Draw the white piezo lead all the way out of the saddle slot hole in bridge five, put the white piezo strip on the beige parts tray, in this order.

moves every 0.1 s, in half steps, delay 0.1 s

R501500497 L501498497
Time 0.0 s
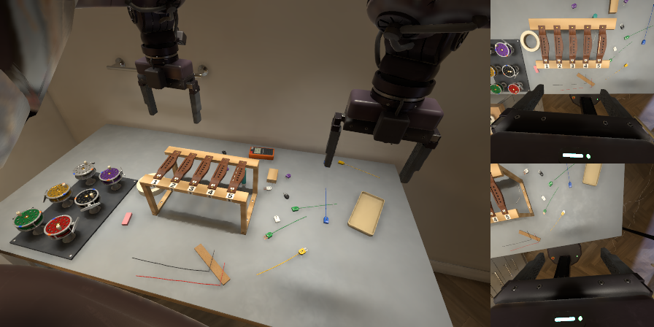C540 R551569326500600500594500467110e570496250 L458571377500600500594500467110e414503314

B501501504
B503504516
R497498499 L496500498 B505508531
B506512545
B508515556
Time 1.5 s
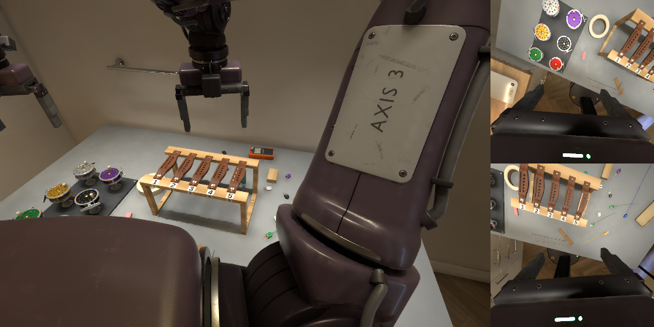C540 R484569362500600500599500513110e535495302 L377571366500600500599500512110e368503291

hold
hold
hold
R498520513502504499460 L504508500506504499460
R502544527504508500460 L518514499513510499460e475504480
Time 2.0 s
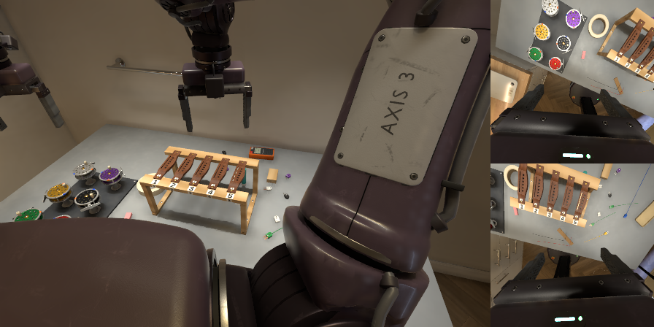C540 R485571363500600500599500511110e535496304 L379572366500600501599500511110e366503290

R505566536507512500460 L531520501522516501460
R509580543507514500500 L539524500528518500500
R508586546507516500460e506550559 L542526501530520499460
R505588545509518499460e508560562 L540528502529520497460
R509590543509518499460e507562556 L543528503530520496460e449544488
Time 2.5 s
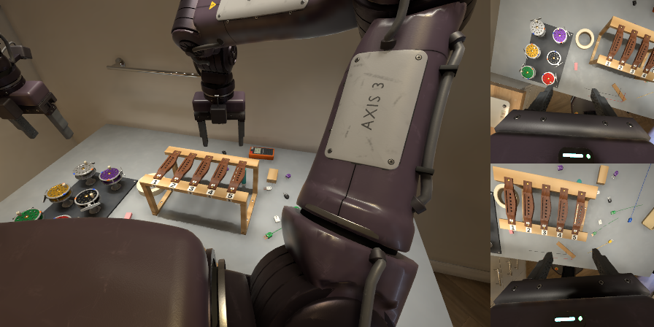C540 R486590373501600505600499499071e537505314 L388578367502597523600499495067e356506283

R510590541507520500460e507566552 L545528502530520496464e449554495
R510588538507520500470e506570547 L547530501530520496500e453558499
R513586534509520499500e506572543 L550530499530520496500e462552499
R512570528507518500500e502556531 L550530499530520496500
R510550517505512501500 L553530500529520495500
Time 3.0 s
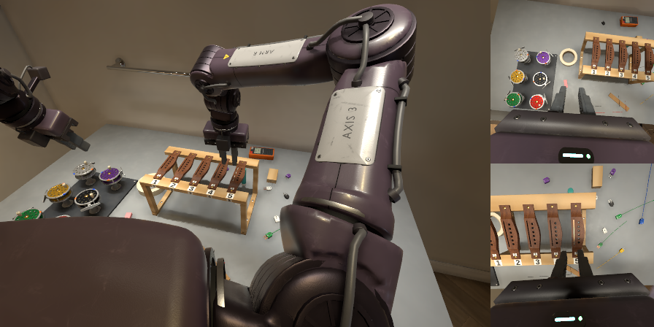C540 R489616385503599512598499479020e540525329 L402588368513585551597501474024e342522279

R506524506504506500500 L556534498529518495500
L558538497530518492500
L561540497530518492500
L562540496530518492500
R502500499 L570542497531518489500e492554526
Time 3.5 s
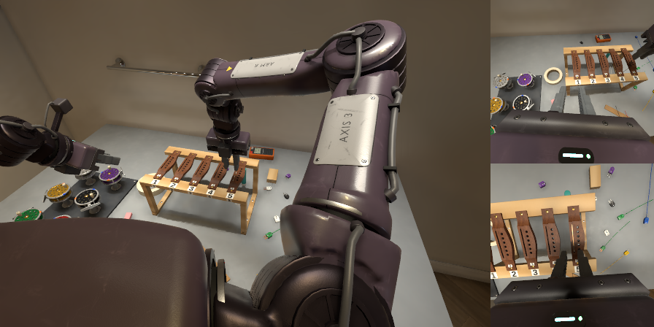C540 R489619386504599514597500476020e540527330 L419598368528567569591504459024e337532281

L574548496531516489500e495564535
L578552494531514489500e503574545
L581552492530512487500e507588549
L582554494529508486500e519610556
R501498497 L582556494527506487500e534626559
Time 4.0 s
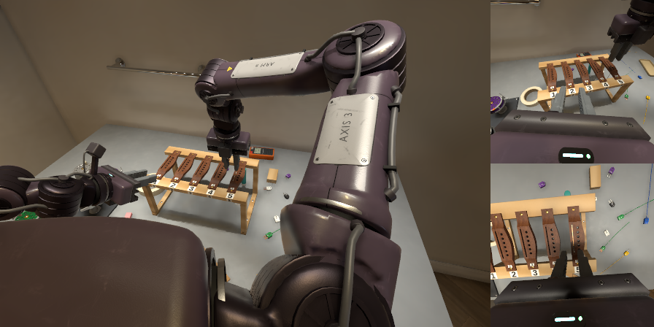C540 R489619387504599514597500476020e540527330 L438611367542544579586507450024e338548290

L579558493524502486500e553624560
L579558493523498487500e578612568
L581558492521494488500e601606567
L584560493520492486500e613608552
L582558494518488487500
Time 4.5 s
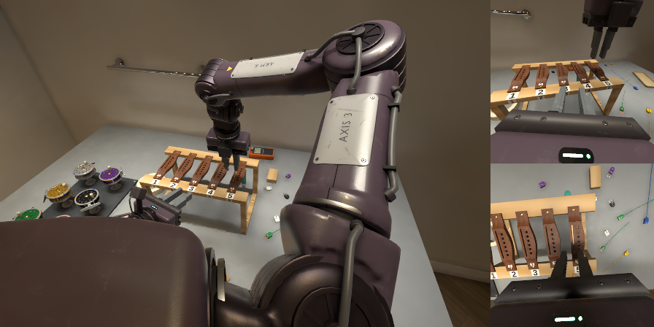C540 R490620387504599514597500476020e540527330 L462629366544521588589505454024e361585309

L580558491515484489500e619624494
L580558491512480489500e616634456
L574556492509476492500e619624434
L558544492506478494500e601590435
L540530493504486495500e575556450
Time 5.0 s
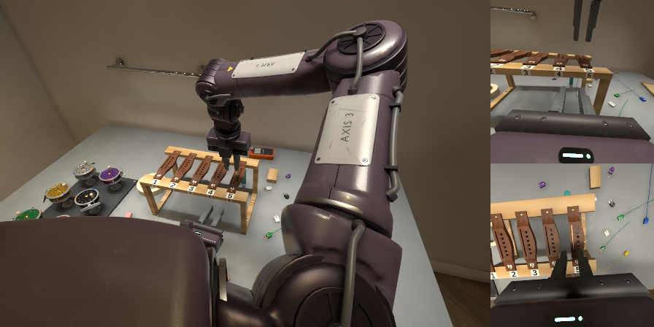C540 R490619386504599514597500476020e540527330 L481644365527510596596500473024e392616299

L520516495503492498500e540526473
hold
hold
hold
hold
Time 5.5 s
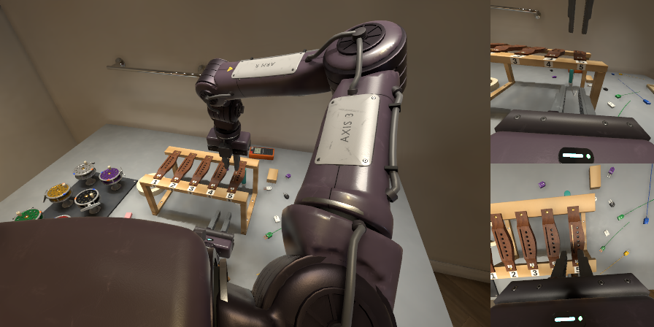C540 R490620387504599513597500476020e540527330 L484646364524508597597500476024e397619295

hold
R500496496 L501496497
L500496496
hold
R498498497
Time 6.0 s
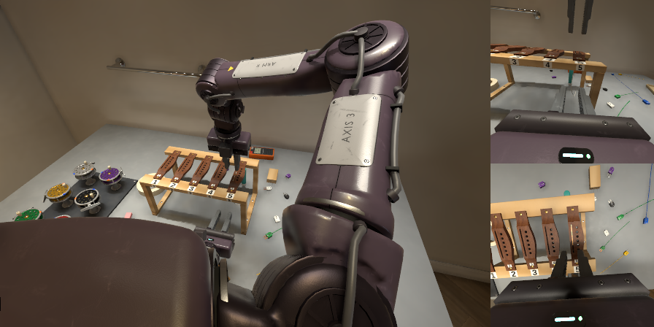C540 R490619386504599513597500476020e540527329 L484646364524508597597500476024e397619295

hold
hold
L505500516
L511502535
L514502548
L514502552
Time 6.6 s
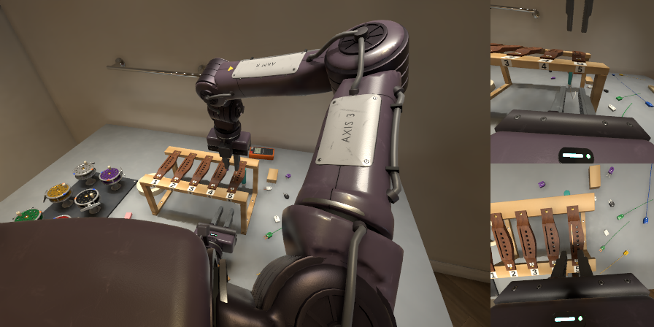C540 R490619386504599513597500476020e540527329 L486647371524508597597500476024e400619296

L512502553
L509502552e519486517
L510502545e519486517
L507502535
L504498519
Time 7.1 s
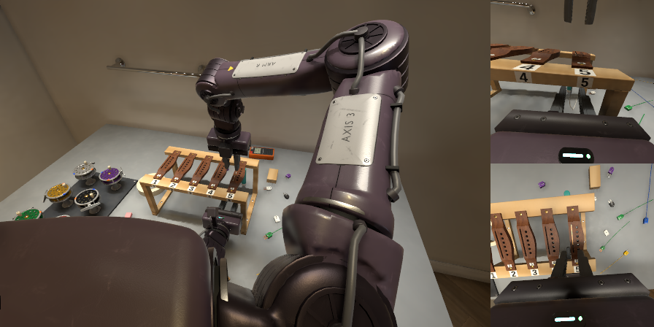C540 R490619386504599513597500476020e540527329 L490648385524508597597500476024e405616300

hold
L498498497
L498500497500500500476
hold
L499498498
hold
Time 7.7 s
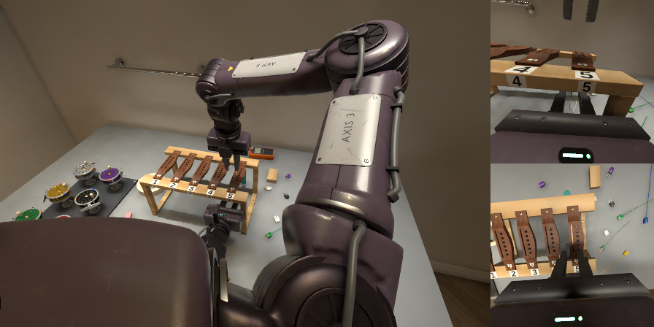C540 R490619386504599514597500476020e540527329 L490648386524508597597500476023e405616300

hold
hold
hold
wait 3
L496498498
hold
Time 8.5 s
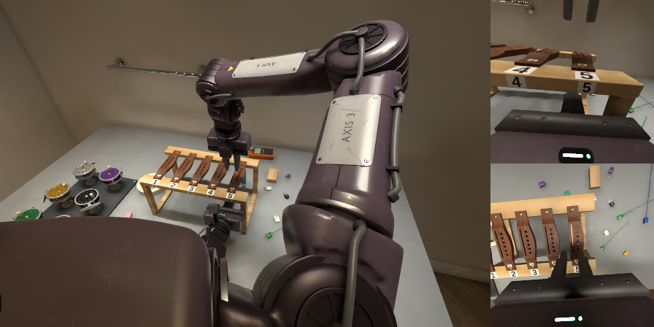C540 R490619386504599513597500476020e540527329 L490648386524508597597500476000e405616300

hold
hold
L499490498
L498484497
L498482497
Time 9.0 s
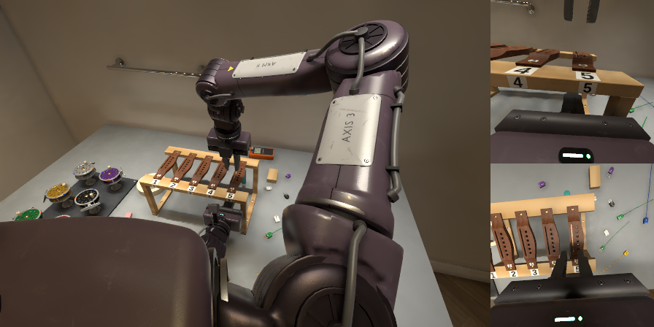C540 R490619386504599513597500476020e540527329 L490647386524508597597500476000e405616300

L498482497
L499482498
L499484498
hold
L498494497
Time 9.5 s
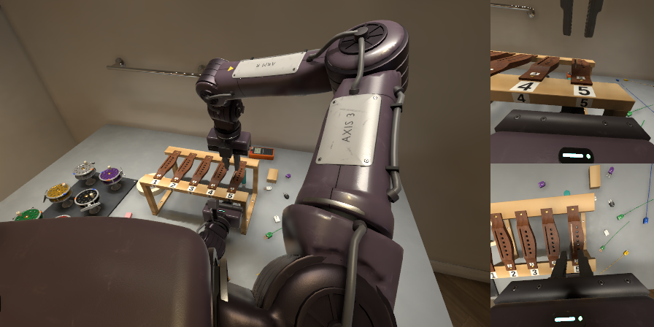C540 R490619386504599513597500476020e540527329 L490643385524508597597500476000e403615301

hold
hold
R500514496e501520509 L499498498
R501530497e505534513
R502534499e501532513
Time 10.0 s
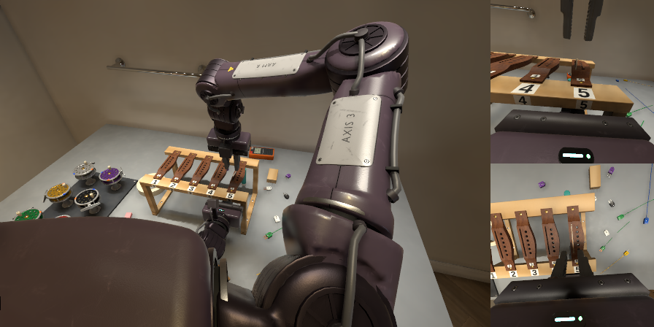C540 R490620386504599514597500476020e540528330 L490643385524508597597500476000e403615301

R502528499
R499522498
R499518498
R499510498
hold
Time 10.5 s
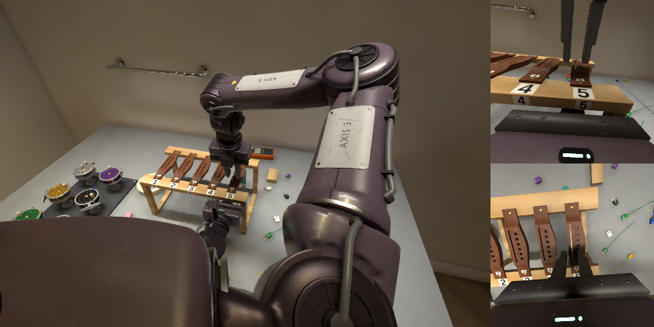C540 R490628386504599513597500476020e541534332 L490643385524508597597500476000e403615301

hold
R498498497500500500497
R498498497500500500497
hold
R499498498500500500497
R499498498500500500497
R498498497500500500497
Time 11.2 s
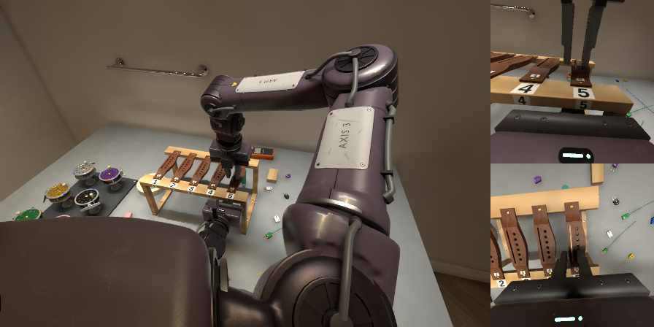C540 R490629387503599513597500476017e541534332 L490643385524508597597500476000e403615301

hold
R499498498500500500497
R499498498
R498498497500500500497
R498498497
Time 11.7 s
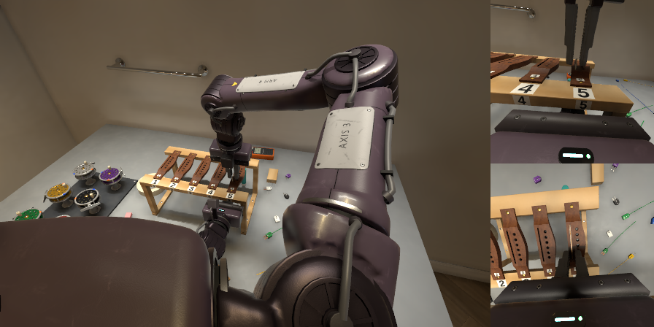C540 R490629387503599513597500476011e541534332 L490643385524508597597500476000e403615301

R499498498502500499497
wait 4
L499498498500500500524
hold
hold
hold
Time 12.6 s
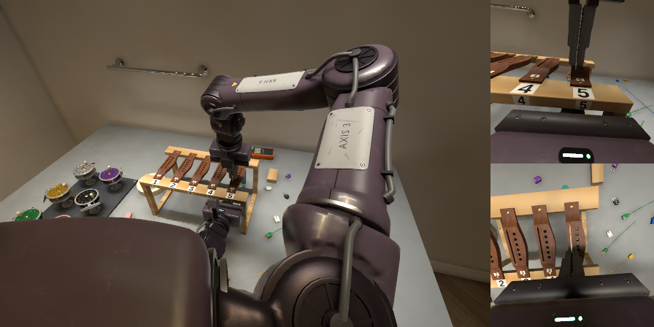C540 R490629386503599513597500476002e541534332 L490643385524508597597500476000e403615301

hold
hold
hold
hold
R499490498 L495498487
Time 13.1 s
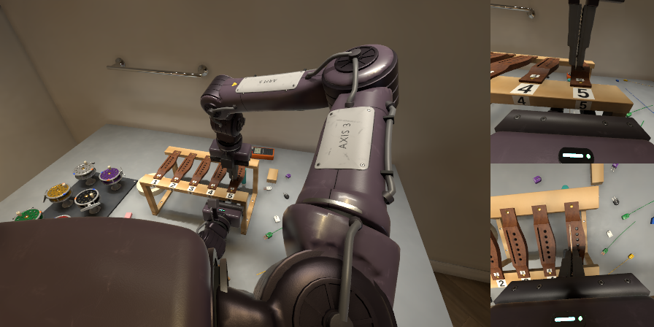C540 R490629386503599513597500476002e541534332 L490643385524508597597500476024e403615301

R499476498 L491496468
R498464497 L486496448e480504493
R497462495 L482496432e476506491
R498454497506496499500 L480494426e478510485
R498442497515492498500 L479496424e481516479
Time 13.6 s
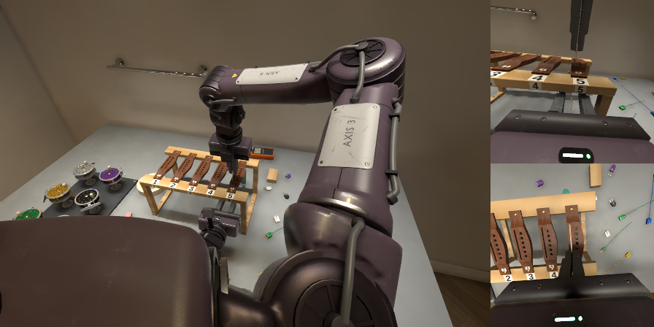C540 R491623387503599514597500476002e542531331 L487642375524508597597500476024e399616299

R498430497520490498500 L483494434e482522469
R499424498520488498500 L487496450e485524462
R497420499520488498500 L491496468e490516471
R497420499520488498500 Le495508487
R496422498520488498500
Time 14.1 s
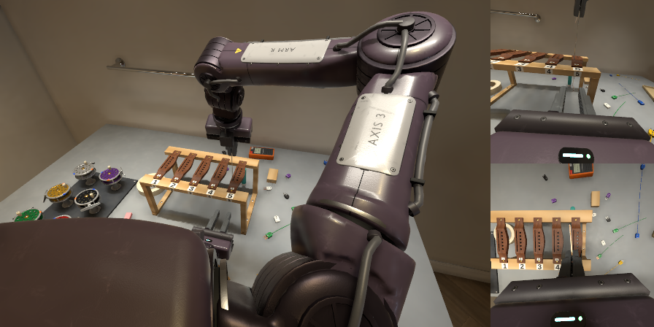C540 R490604387503595531599502486002e547523324 L484641360524508597597500476024e395621291

R496422498520488498500e515472470
R496420498521488497500e513470470
R498420497520490498500e514476471
R498420497520490498500e514480471
R496420498520488498500e510472464
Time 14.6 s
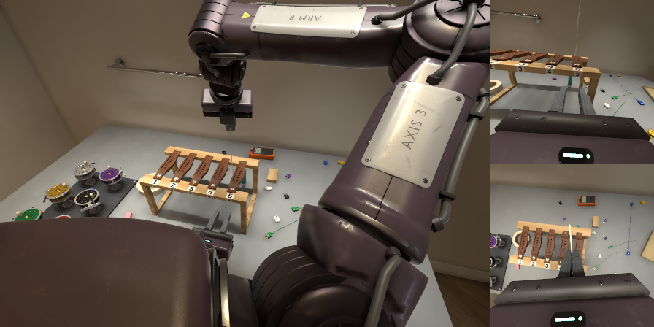C540 R490580386499587550600501498002e553514313 L483641360524508597597500476024e395622291

R496432498517490497500e506470466
R496450498512494497500e503482477
R496472498506496499500e501494490
hold
R499496498
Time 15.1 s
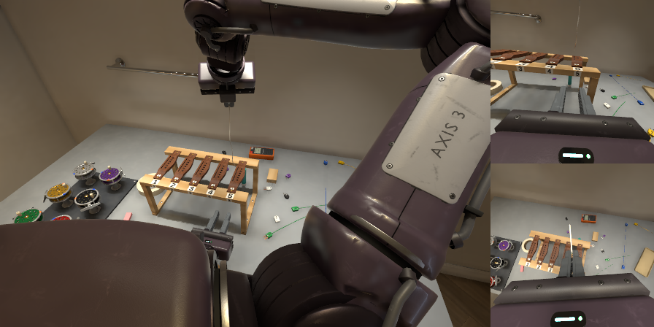C540 R490566386497580560600500506002e555510307 L484641360524508597597500476024e395622291

hold
hold
hold
hold
R495500496
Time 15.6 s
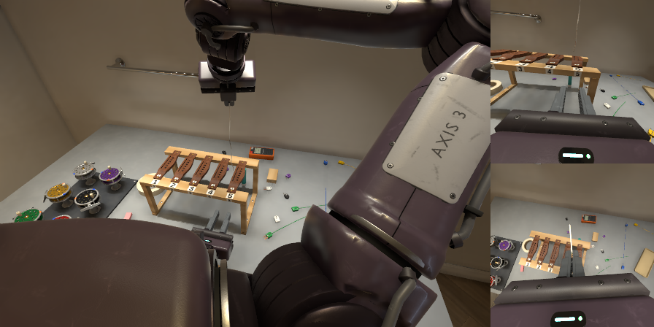C540 R490566386497580560600500506002e555510307 L483641360524508597597500476024e395622291

hold
hold
hold
hold
hold
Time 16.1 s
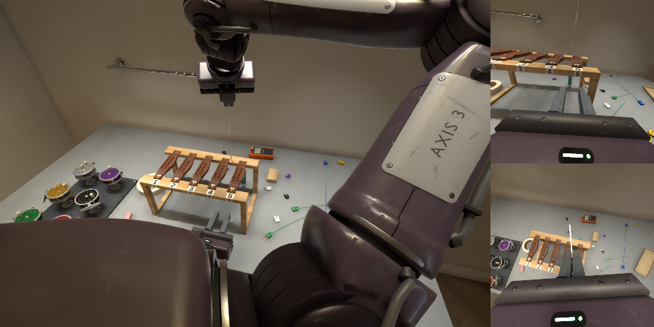C540 R489566386497580560600500506002e555510307 L483641360524508597597500476024e395622291

hold
hold
hold
hold
hold
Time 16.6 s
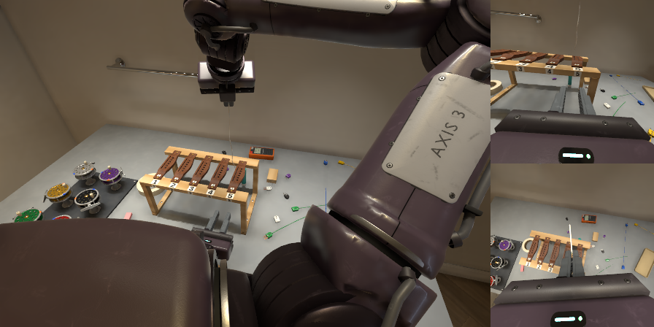C540 R490566386497580560600500506002e555510307 L483641360524508597597500476024e395622291

hold
hold
R523498503500504504500
R550496510499510510500
R576498516495514515500
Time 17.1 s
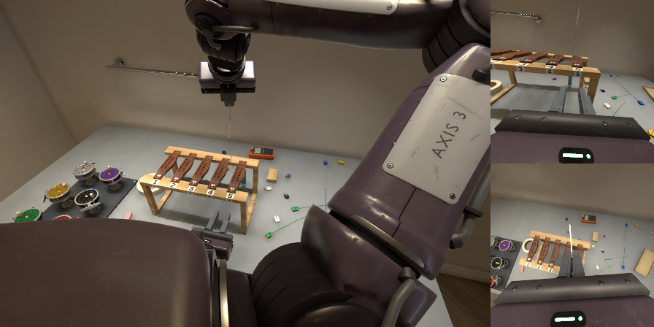C540 R493566387496580560600502503002e559513306 L483641360524508597597500476024e395622291

R593500520494516517500e553538476
R598512522495518519500e552542474
R595524521495518519500e547548477
R590538520495518519500e543554482
R585550520493520520500e537552483
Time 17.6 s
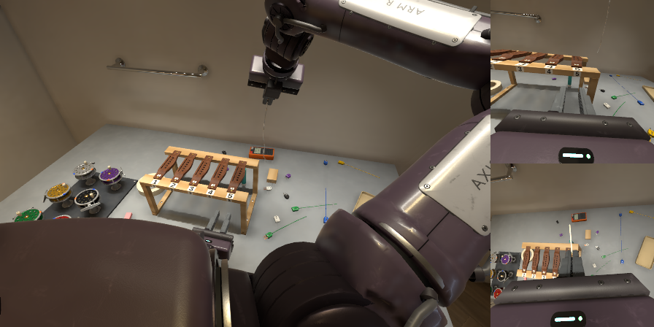C540 R519570394491582556597519487002e573526299 L484641360524508597597500476024e395622291

R583556519493520520500
R579560517495520519500
R577562518495520519500
R577562518494518517500e519552493
R577562518494518517500e514546496
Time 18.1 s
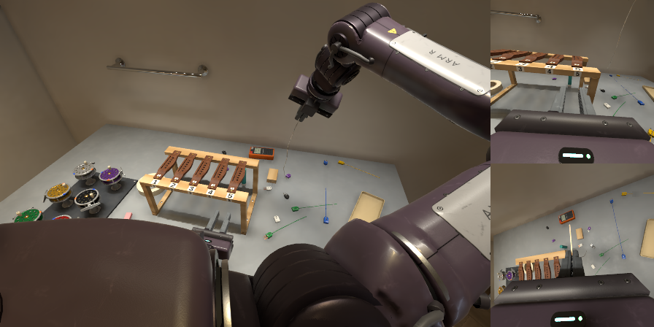C540 R542587400485584553587536468002e581540295 L484641360524508597597500476024e395622291

R579562517495518519500e510536497
R577560518495518519500
R576562516495518519500
R576562512495520519500
R577564506495520519500
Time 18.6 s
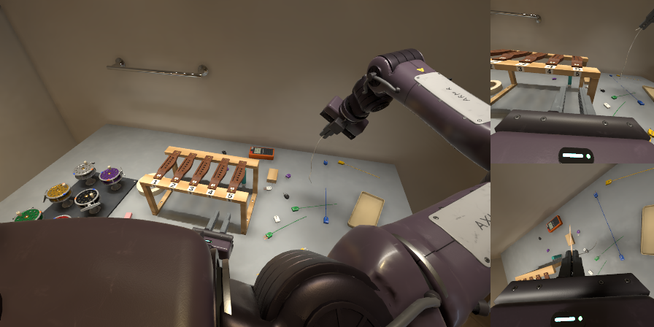C540 R562603405479584551574547453002e582547294 L484641360524508597597500476024e395622291

R577566497496514514500
R575568486498510508500
R570568473
R566568462
R563568457500500500500 L498498497
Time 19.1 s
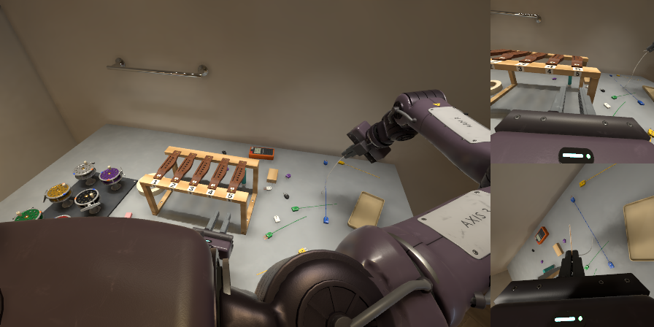C540 R584623403475583550562553443002e583552294 L484641360524508597597500476024e395622291

R560570456
R552570458
R545568462
R538568469
R532568472
